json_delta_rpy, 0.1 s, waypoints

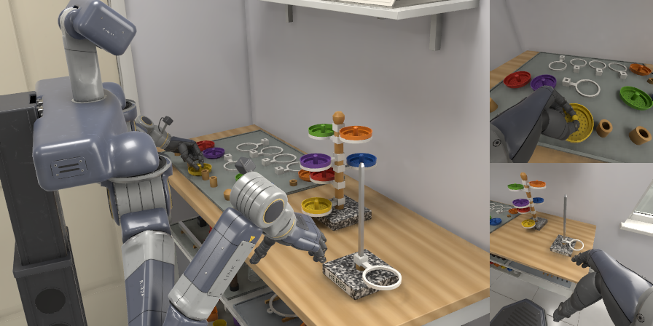R 322 -290 1072, -13 47 -87, 99 12 -9, 96, tips 15 -12 123, 21 106 124, 4 106 125, -13 107 122, -28 104 102. L 382 655 893, 35 -51 -79, -82 -57 0, 1, tips 15 -34 124, 16 -57 125, 6 -43 73, -10 -40 64, -21 -39 58. Base. Camera -9 -1158 1631, 27 89 -37, 94 -32 -7

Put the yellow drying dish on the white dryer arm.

{"right": {"position": {"x": 0.0, "y": 0.0, "z": 0.1}, "rotation": {"roll": 0.0, "pitch": -0.1, "yaw": 0.0}, "thumb": {"thumb_x": 0.0, "thumb_y": 0.1, "thumb_z": 0.0}}, "left": {"position": {"x": 3.2, "y": -0.7, "z": 62.9}, "rotation": {"roll": -0.1, "pitch": 0.1, "yaw": -0.3}, "grip": 0.00, "thumb": {"thumb_x": 0.9, "thumb_y": -14.0, "thumb_z": -4.7}, "index": {"index_x": 1.7, "index_y": 13.1, "index_z": -5.0}, "middle": {"middle_x": 0.0, "middle_y": 0.0, "middle_z": -2.9}, "ring": {"ring_x": 0.0, "ring_y": 0.0, "ring_z": -2.9}, "little": {"little_x": 1.1, "little_y": -0.5, "little_z": -2.7}}, "base": {"forward": -0.1, "left": 0.4, "turn_left": 0.0}}
